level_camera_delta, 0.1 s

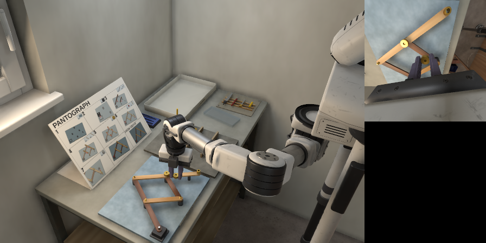R -18 825 807, 0 100 0, 97 0 -25, 21. Camera 928, 0 59 81, 100 -1 0

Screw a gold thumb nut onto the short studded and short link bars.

R512507458500460500493
